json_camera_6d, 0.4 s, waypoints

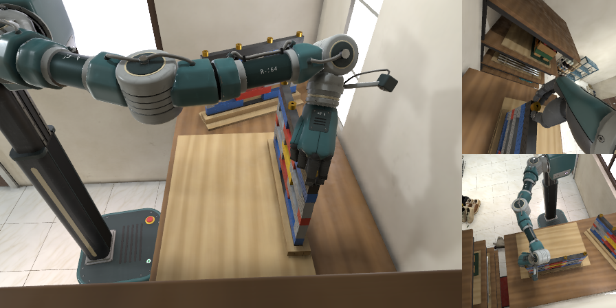R 169 38 593, 3 71 70, -29 67 -68, 19, tips 14 29 125, 24 63 125, 6 63 125, -10 41 57, -22 41 52. Base. Camera 743, -2 -72 -70
{"arm": {"position": [0.169, 0.038, 0.593], "rotation": [0.955, 0.188, -0.228, -0.294, 0.675, -0.677], "gripper": 0.019, "thumb": [0.014, 0.029, 0.125], "index": [0.024, 0.063, 0.125], "middle": [0.006, 0.063, 0.125], "ring": [-0.010, 0.041, 0.057], "little": [-0.022, 0.041, 0.052]}, "base": [0.000, 0.000, 0.000]}

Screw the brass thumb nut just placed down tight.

{"arm": {"position": [0.171, 0.038, 0.593], "rotation": [0.991, 0.075, -0.110, -0.131, 0.696, -0.706], "gripper": 0.021, "thumb": [0.015, 0.029, 0.125], "index": [0.024, 0.064, 0.126], "middle": [0.006, 0.065, 0.125], "ring": [-0.010, 0.041, 0.058], "little": [-0.021, 0.041, 0.053]}, "base": [0.000, 0.000, 0.001]}
